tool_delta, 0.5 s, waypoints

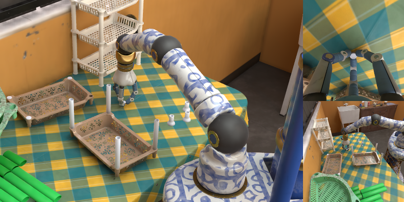R -48 1103 1655, -1 100 -1, 72 0 -69, 14, tips 0 -15 146, 12 7 146, -13 7 146. Camera 1119, 3 55 83, 100 -6 0

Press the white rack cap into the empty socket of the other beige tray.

R429463430508501500486t500507496i490494495m510494495
